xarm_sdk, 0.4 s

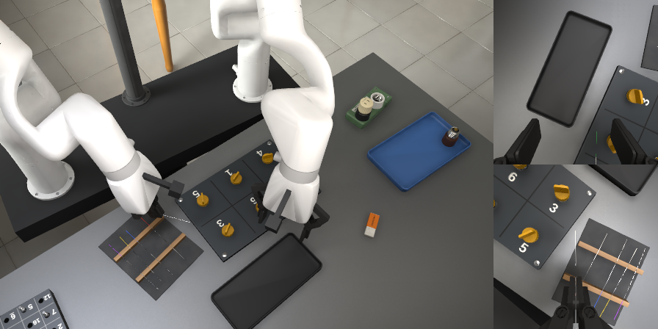R 397 -150 86, 24 16 -96, 67 -74 4, 1. L 583 67 94, 19 -28 -94, -86 -51 -2, 89. Camera 908 -243 991, -46 30 -83, 53 85 1
right.set_servo_cartesian([396.9, -150.0, 86.0, 177.5, -16.7, 43.1])
right.set_gripper_position(10)
left.set_servo_cartesian([583.3, 67.5, 94.0, -178.6, -19.7, -59.9])
left.set_gripper_position(850)

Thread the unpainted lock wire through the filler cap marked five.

right.set_servo_cartesian([366.3, -122.9, 80.3, 175.6, -17.1, 65.9])
right.set_gripper_position(1)
